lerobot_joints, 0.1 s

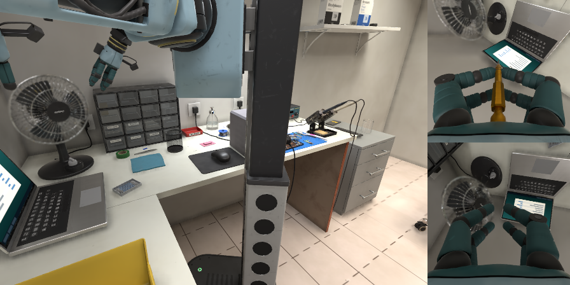R joints 82 58 -76 135 59 -81 -51, 463 -138 1120, 57 14 -81, -54 81 -24, 14, tips 19 -15 131, 19 15 131, -19 15 131, -19 -15 131. L joints 83 84 -71 135 -93 56 -164, 459 199 1170, 55 -42 -72, -57 44 -69, 4, tips 19 10 109, 19 -11 109, -19 -6 107, -19 6 107. Torso joints 787. Base. Camera -31 593 1214, 11 -92 -39, -99 -11 -2
{"right_j1.pos": 81.7, "right_j2.pos": 58.3, "right_j3.pos": -76.4, "right_j4.pos": 135.3, "right_j5.pos": 59.4, "right_j6.pos": -80.9, "right_j7.pos": -50.9, "right_grip.pos": 12, "right_thumb_x.pos": 18.5, "right_thumb_y.pos": -14.6, "right_thumb_z.pos": 131.0, "right_index_x.pos": 18.6, "right_index_y.pos": 15.3, "right_index_z.pos": 131.3, "right_middle_x.pos": -18.6, "right_middle_y.pos": 15.2, "right_middle_z.pos": 131.3, "right_ring_x.pos": -18.6, "right_ring_y.pos": -15.4, "right_ring_z.pos": 131.4, "left_j1.pos": 82.9, "left_j2.pos": 84.4, "left_j3.pos": -70.8, "left_j4.pos": 134.9, "left_j5.pos": -93.5, "left_j6.pos": 56.3, "left_j7.pos": -163.6, "left_grip.pos": 4, "left_thumb_x.pos": 18.6, "left_thumb_y.pos": 9.7, "left_thumb_z.pos": 109.0, "left_index_x.pos": 18.6, "left_index_y.pos": -10.7, "left_index_z.pos": 109.1, "left_middle_x.pos": -18.6, "left_middle_y.pos": -5.6, "left_middle_z.pos": 107.2, "left_ring_x.pos": -18.6, "left_ring_y.pos": 5.8, "left_ring_z.pos": 106.9, "t1.pos": 786.9, "forward.pos": 0.0, "left.pos": 0.0, "turn_left.pos": 0.0}

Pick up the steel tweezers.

{"right_j1.pos": 81.9, "right_j2.pos": 59.0, "right_j3.pos": -76.8, "right_j4.pos": 132.8, "right_j5.pos": 64.4, "right_j6.pos": -83.2, "right_j7.pos": -54.7, "right_grip.pos": 12, "right_thumb_x.pos": 18.5, "right_thumb_y.pos": -14.8, "right_thumb_z.pos": 131.1, "right_index_x.pos": 18.6, "right_index_y.pos": 15.2, "right_index_z.pos": 131.3, "right_middle_x.pos": -18.6, "right_middle_y.pos": 15.1, "right_middle_z.pos": 131.4, "right_ring_x.pos": -18.6, "right_ring_y.pos": -15.3, "right_ring_z.pos": 131.5, "left_j1.pos": 82.9, "left_j2.pos": 84.4, "left_j3.pos": -70.8, "left_j4.pos": 134.9, "left_j5.pos": -93.5, "left_j6.pos": 56.4, "left_j7.pos": -163.6, "left_grip.pos": 0, "left_thumb_x.pos": 18.6, "left_thumb_y.pos": 4.5, "left_thumb_z.pos": 105.9, "left_index_x.pos": 19.6, "left_index_y.pos": -1.8, "left_index_z.pos": 102.2, "left_middle_x.pos": -18.6, "left_middle_y.pos": -1.0, "left_middle_z.pos": 103.7, "left_ring_x.pos": -18.6, "left_ring_y.pos": 1.3, "left_ring_z.pos": 103.4, "t1.pos": 786.9, "forward.pos": 0.1, "left.pos": 0.1, "turn_left.pos": 0.0}
